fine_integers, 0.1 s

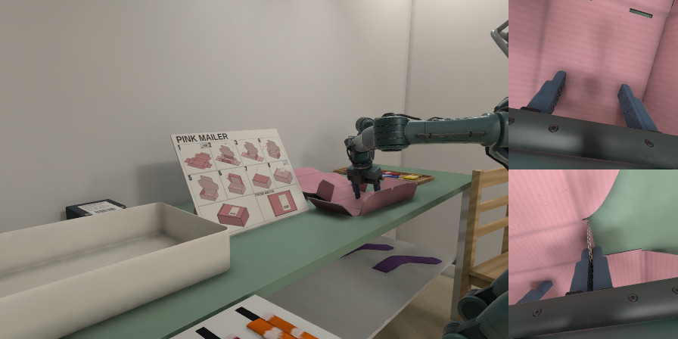R 590 -52 61, 6 0 -100, -12 -99 0, 3. L 502 69 17, -4 -35 -94, -99 13 0, 71. Base. Camera -1 1288 331, 64 -75 -17, -76 -65 0
58964,-5228,6133,31337,-1938,985,329,50181,6907,1735,18795,-21445,3460,7124,0,0,0

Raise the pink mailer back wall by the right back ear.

56209,-4596,6235,31419,-1738,570,463,49795,7094,-144,19016,-21339,3292,7233,0,6,3
